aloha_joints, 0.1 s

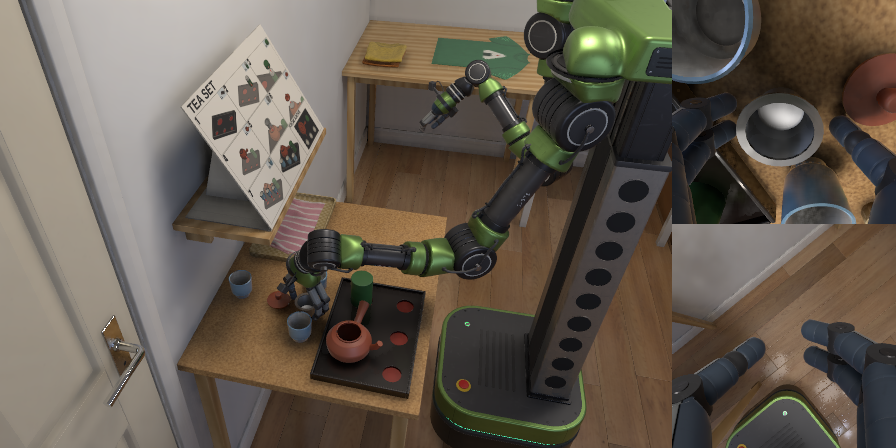R joints 38 -18 145 42 -97 93, 383 -359 151, 41 -29 -87, -57 -82 0, 28, tips 0 -23 146, 12 22 146, -12 22 147. L joints 23 19 87 31 -81 129, 602 378 29, -1 0 -100, 86 -51 0, 71, tips 0 44 146, 12 -44 147, -12 -44 147. Torso joints 573. Base. Camera 314 1288 1070, 17 -75 -64, -98 -22 0
[0.397, 0.340, 1.517, 0.546, -1.420, 2.253, 0.56, 0.000, 0.044, 0.146, 0.012, -0.044, 0.147, -0.012, -0.044, 0.147, 0.661, -0.316, 2.539, 0.728, -1.694, 1.623, 0.22, 0.000, -0.023, 0.146, 0.012, 0.022, 0.146, -0.012, 0.022, 0.147, 0.573, 0.000, 0.000, 0.000]

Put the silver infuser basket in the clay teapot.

[0.397, 0.340, 1.517, 0.546, -1.420, 2.254, 0.44, 0.000, 0.034, 0.146, 0.012, -0.034, 0.147, -0.012, -0.034, 0.147, 0.661, -0.316, 2.539, 0.728, -1.693, 1.623, 0.22, 0.000, -0.024, 0.146, 0.012, 0.022, 0.147, -0.012, 0.023, 0.147, 0.573, 0.000, 0.000, 0.000]
